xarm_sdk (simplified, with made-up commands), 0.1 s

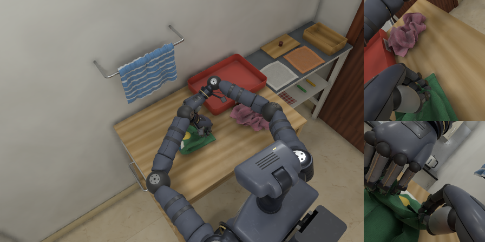R 622 -167 888, 4 47 -88, 8 88 47, 0, tips 16 47 121, 21 59 126, 4 56 126, -13 50 122, -28 52 110. L 503 -146 892, 3 16 -99, 22 96 17, 0, tips 17 -49 121, 23 -61 127, 3 -54 124, -12 -50 121, -27 -52 109. Base. Camera -59 385 2099, 47 -35 -81, -68 -73 -8
right.set_servo_cartesian([622.1, -167.1, 888.2, 152.2, -0.2, 174.6])
right.set_gripper_position(0)
right.move_thumb(15.9, 46.9, 121.3)
right.move_index(20.6, 58.8, 126.0)
right.move_middle(4.0, 56.4, 125.5)
right.move_ring(-12.8, 50.4, 121.8)
right.move_little(-28.0, 52.1, 109.6)
left.set_servo_cartesian([502.6, -146.1, 892.0, 170.5, -0.2, 167.1])
left.set_gripper_position(0)
left.move_thumb(16.8, -48.8, 120.8)
left.move_index(22.8, -60.9, 126.6)
left.move_middle(2.7, -53.5, 123.8)
left.move_ring(-12.5, -50.3, 121.4)
left.move_little(-27.5, -52.2, 108.8)
base.move(0.0, 0.0, 0.0)

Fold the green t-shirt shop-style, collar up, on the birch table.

right.set_servo_cartesian([621.8, -167.9, 885.1, 151.0, -0.3, 174.6])
right.move_thumb(20.6, 78.9, 101.1)
right.move_index(19.3, 33.1, 114.2)
right.move_middle(4.9, 43.6, 118.8)
right.move_ring(-12.8, 50.3, 121.8)
right.move_little(-27.9, 52.0, 109.6)
left.set_servo_cartesian([502.4, -146.7, 887.9, 168.9, -0.3, 167.2])
left.move_thumb(20.9, -79.6, 100.7)
left.move_index(19.0, -32.2, 113.5)
left.move_middle(4.3, -44.3, 119.0)
left.move_ring(-12.5, -50.2, 121.4)
left.move_little(-27.4, -52.2, 108.9)
